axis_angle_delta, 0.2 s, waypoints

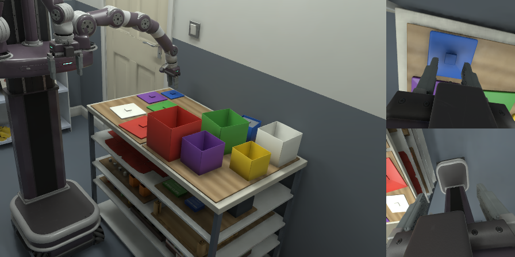R 349 -19 1139, 0 0 -100, 0 -100 0, 94. L 64 755 854, 0 15 -99, 100 0 0, 46. Base. Camera 1606 -545 1619, -63 62 -46, 66 74 9

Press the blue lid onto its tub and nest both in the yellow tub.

right position: 0.0 0.0 0.0
left position: 0.0 0.0 -2.5; rotation: 0.99 -0.16 -0.03 0.4
base: 0.0 0.0 0.0
